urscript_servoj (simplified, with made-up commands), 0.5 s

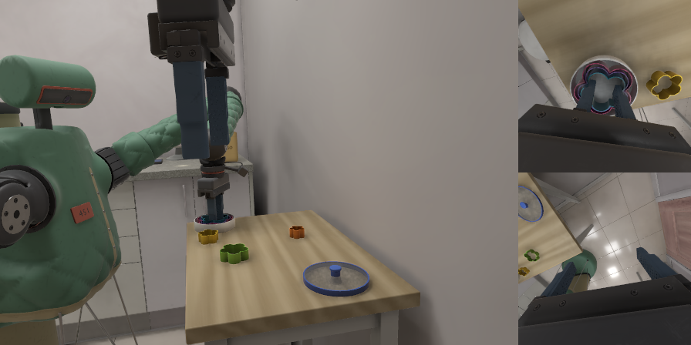R joints -5 115 26 106 -60 101 -154, 584 -541 295, 0 0 -100, 0 -100 0, 110. L joints 122 40 -110 139 107 -73 77, 471 76 30, 0 1 -100, -28 -96 0, 32. Torso joints 453. Camera 648 -875 316, -5 98 -17, 100 4 -5
right: servoj([-0.0861, 2.0143, 0.4568, 1.8525, -1.0402, 1.7563, -2.6852])
right: rq_move(0)
left: servoj([2.1256, 0.6908, -1.9146, 2.4267, 1.8698, -1.2826, 1.3358])
left: rq_move(181)
set_torso([0.453])

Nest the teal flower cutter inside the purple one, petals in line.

left: servoj([2.1192, 0.6890, -1.9228, 2.4293, 1.8563, -1.2762, 1.3396])
left: rq_move(204)
